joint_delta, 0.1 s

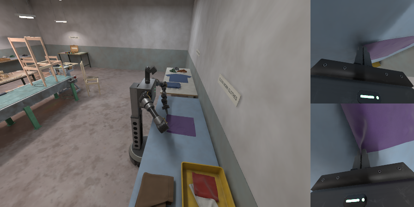R joints 62 47 -123 133 -12 -63 35, 333 -195 29, 40 24 -88, 91 -1 41, 2. L joints 45 61 -110 127 3 -30 8, 318 199 24, 33 -56 -76, 91 -1 41, 1. Torso joints 814. Base. Camera 372 -1493 1180, -13 85 -50, 99 16 2

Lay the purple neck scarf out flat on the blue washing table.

R525482484500456501562498 L507499499503487492515499 B500500500
